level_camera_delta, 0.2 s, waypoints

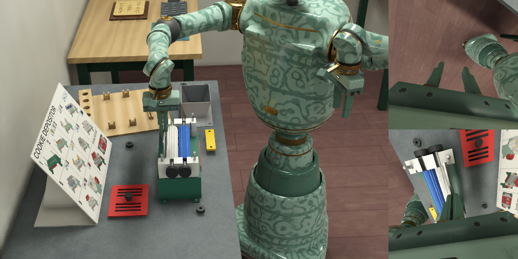R -119 917 1381, 1 100 0, -100 1 -3, 2. L 397 798 1280, 1 100 0, -26 0 96, 42. Base. Camera 1125, -1 56 83, 100 2 0

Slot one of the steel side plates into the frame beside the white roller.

R500502500503500501498 L500500500500500500500 B500500500
